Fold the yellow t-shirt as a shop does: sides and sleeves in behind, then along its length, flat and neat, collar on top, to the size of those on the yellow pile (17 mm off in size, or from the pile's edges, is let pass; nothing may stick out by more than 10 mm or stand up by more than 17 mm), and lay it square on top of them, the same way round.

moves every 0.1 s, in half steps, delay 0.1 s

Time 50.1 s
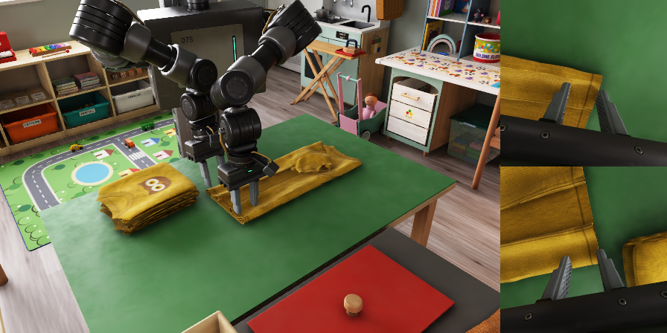C532 R469651474511598485419500442036e423543458 L489651446500600500419500442038e522557494

R501518502 L503518501
R501516502 L503516501
R500512500 L500514500
R500508500e502502499
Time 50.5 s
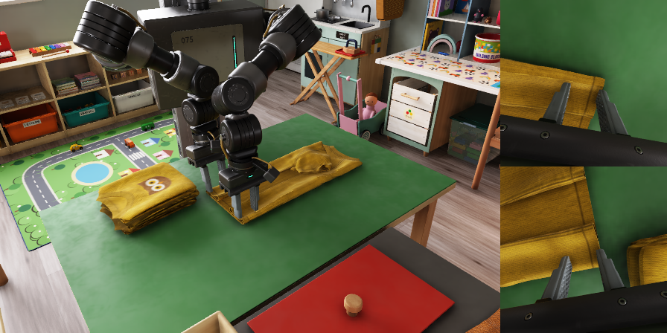C532 R469654474511598484419500442036e424546458 L489654446500600500419500442038e522559494

Re501496502 L500502500
hold
hold
hold
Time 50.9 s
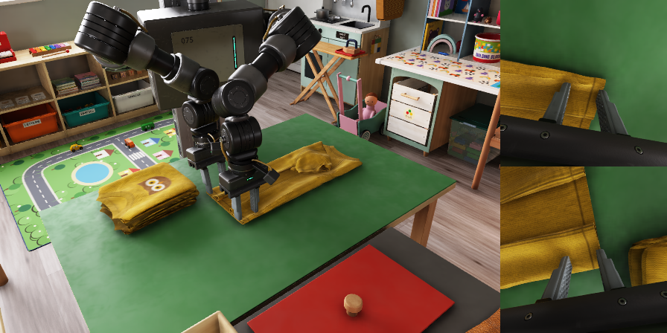C532 R469655474511598485419500442036e425546458 L489655446500600500419500442038e522560494

L500502500
R500502500 L500504500
R500504500 L500506500
R502506499 L500506500
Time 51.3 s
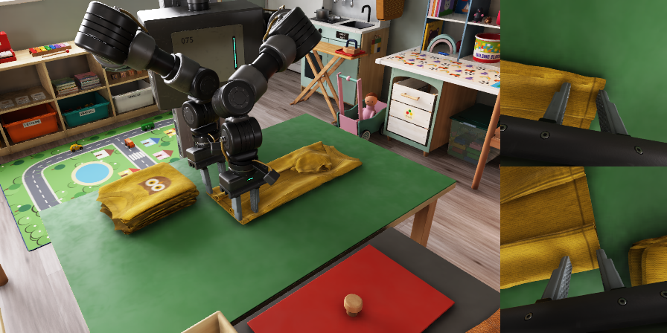C532 R469656474511598484419500442036e425546458 L489656446500600500419500442038e522560493

R502506499 L500506500
R502506499 L500506500
R500506500
hold
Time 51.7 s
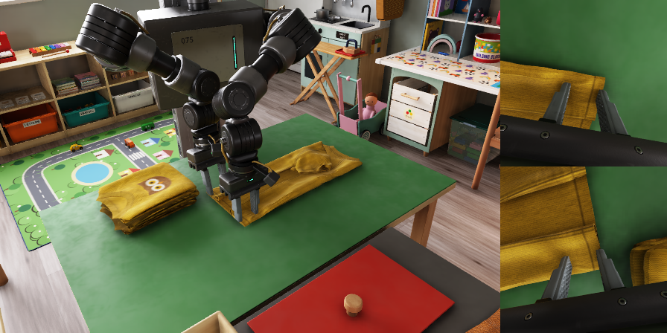C532 R469656474511598484419500442036e425547457 L489656446500600500419500442038e522561493

L500504500
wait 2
L501504502
R503504501 L504506502
R505504501500500500494 L504506502500500500493
L505506504
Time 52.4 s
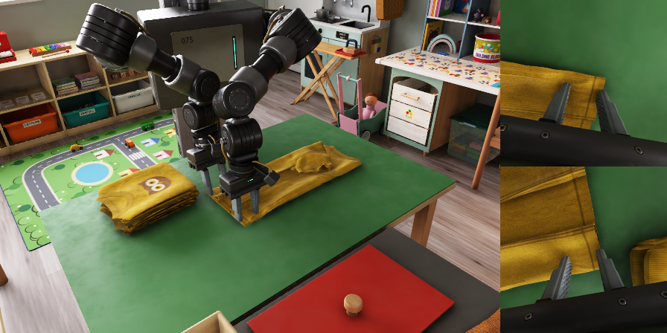C532 R470656474511598484419500442036e425547457 L489657446500600500419500442038e523561493

R506506503502500499490 L507506505500500500490
R506506503502500499496 L507506505
R506504503500500500497 L507506505502500499492
R506504503 L507506505
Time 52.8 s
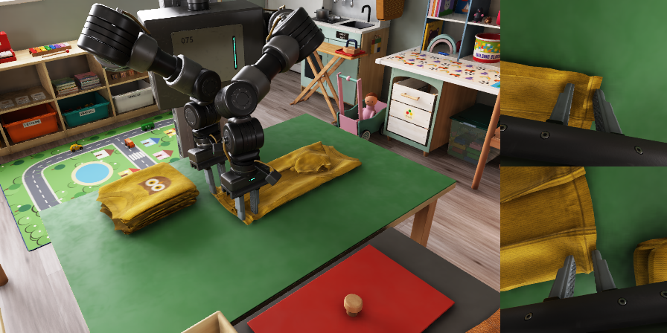C532 R470656475511598485419500442024e426547458 L490657447500600499419499442022e524561493

R507506505500500500491 L507506505502500499496
R506506503 L507506505
R506504503502500499496 L507506505500502500494
R507504505 L508506507
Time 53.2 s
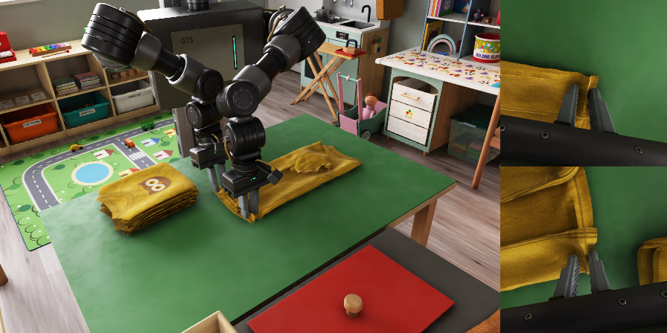C532 R471656475511598484419499442013e428547458 L491657448500600500419500441012e525560494

R507506505502500499494 L507506505501500502494
R506506503500500500494 L506506503503500501494
hold
R503504501
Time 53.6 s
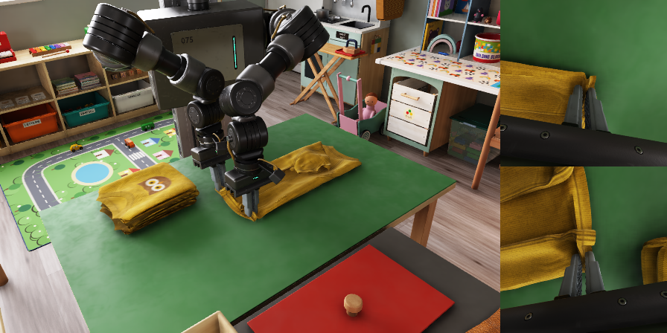C532 R472656476511598484419500442007e428548458 L492657448499600500418499442006e527560494

hold
L503506501500500500490
R503506501
hold
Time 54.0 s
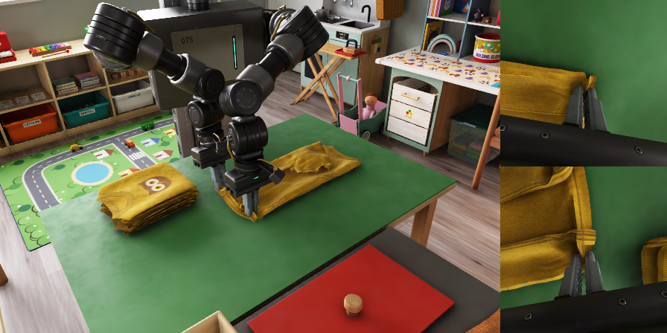C532 R472656476511598484419500442007e429547459 L492657449499600500418499442005e527560494

hold
hold
R503504501
hold
R503506501
hold
hold
hold
hold
R503504501
hold
R503506501
L503508501
hold
L503506501
hold
hold
hold
R503504501
hold
hold
R503506501
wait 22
L503508501
hold
L503506501
hold
hold
Re496514493
Re482538480
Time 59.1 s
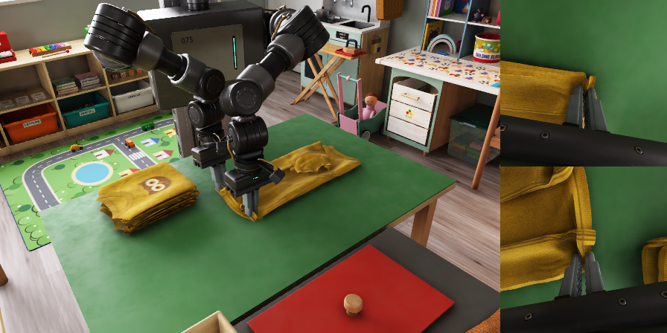C532 R472656476511598484419500442007e429547459 L492657449499600500418499442005e527560494

Re470564471
Re470578471
Re470594471
Re472600475
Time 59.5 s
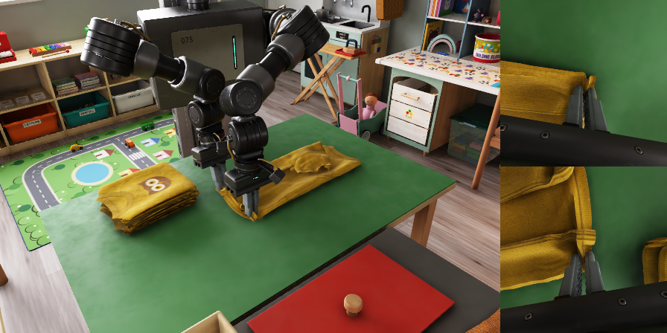C532 R473656476511598484419500441007e425555455 L492657449499600500418499442005e527560494

Re477588483
R504498502e491556492 L505500501
R508488507e503516498 L510488506501498497500
R516478512e520476507 L518476511500498500500
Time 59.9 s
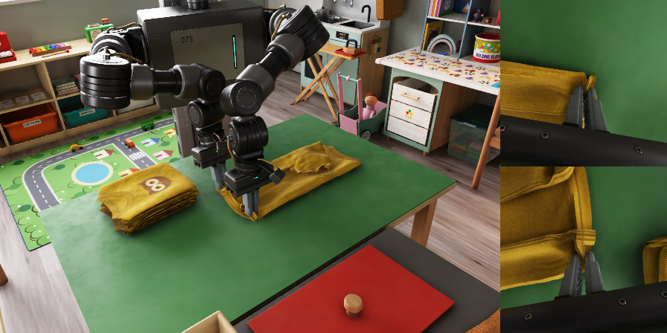C532 R473656477511598485419500442007e421571452 L493656449499600500418499442005e528559494

R522466515498500501500e534440515 L521464513498498501500
R528458521498500504500e543418524 L528460521498498504500
R532450523498500504500e550404536 L532452523
R535446526498500504500e555394547 L535446526498500504500
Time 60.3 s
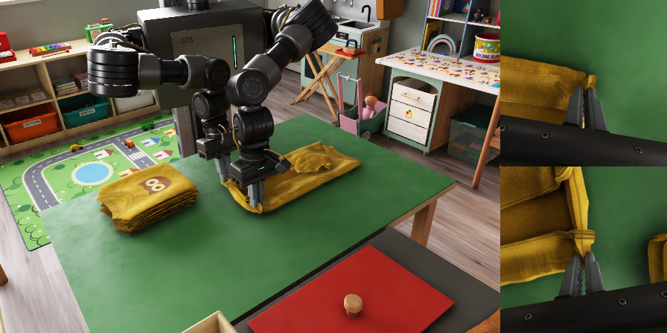C532 R477650479510598484419499442007e427562454 L496651451499600499419499441005e534554496

R540440530498500504500e556392558 L539440528498500504500
R543436531496500505500e549404557 L543436531497500506500
R543438531497500506500 L544438532
R543438531 L543438531498500504500
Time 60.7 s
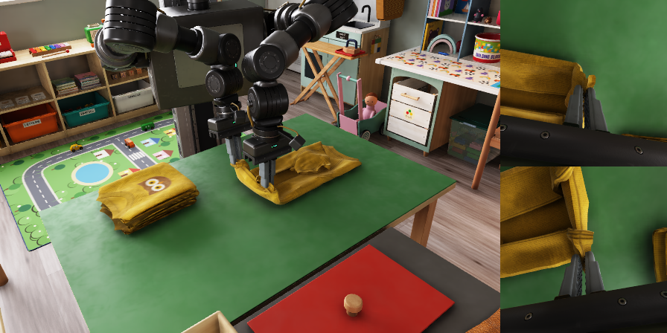C532 R484639484508598482419495442007e437541465 L504639457496600497419495441005e546545501

R543438531498500504500 L540440530498500504500
R540440530496500505500 L540440530497500506500
R541444532496500505500e536470544 L543442531
R543448531498500504500 L545446530498500504500
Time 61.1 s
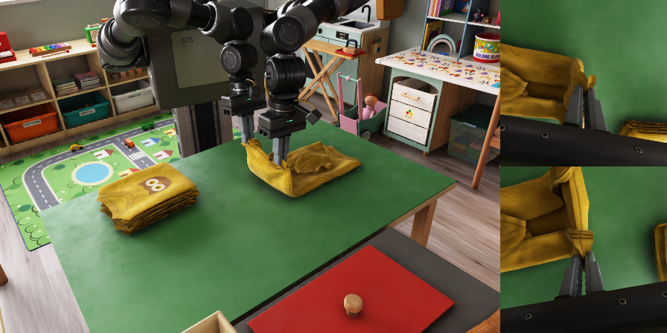C532 R492627490504598480419491442007e445532474 L512627463493600495419491442005e558537509

R543452531498500504500 L542452529498500504500
R539458528496500505500 L539460528496500505500
R536470528 L536468528498500504500
R532478523498500504500 L533478525498500504500
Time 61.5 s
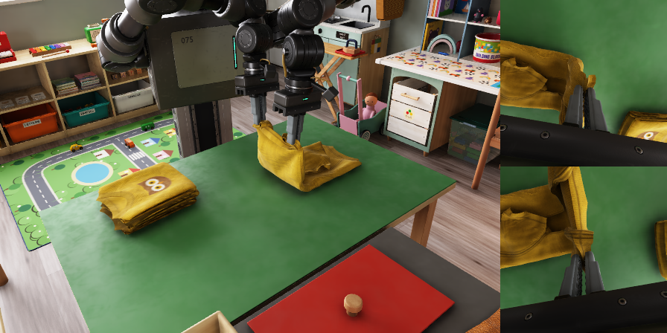C532 R501617496501597477419488442006e451526483 L521617468490599493419488442005e568531518

R526488517498500504500 L525488520
R520494514 L520496514499500503500e523494524
R516498512e520508514 L515498510499500503500
R511500507e514512504 L510498506
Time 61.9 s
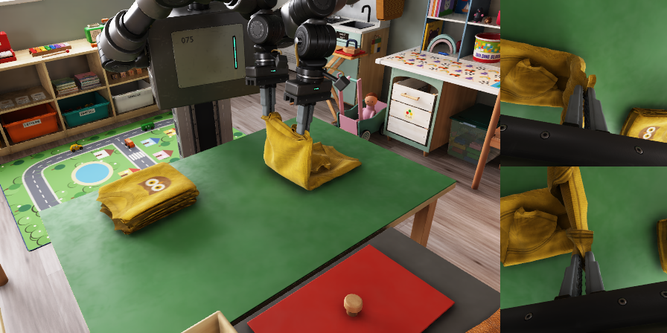C532 R506614500499597476420485442006e457525490 L526614473488599491420485442005e575530524

hold
R500502500500500500500
R497500499
hold
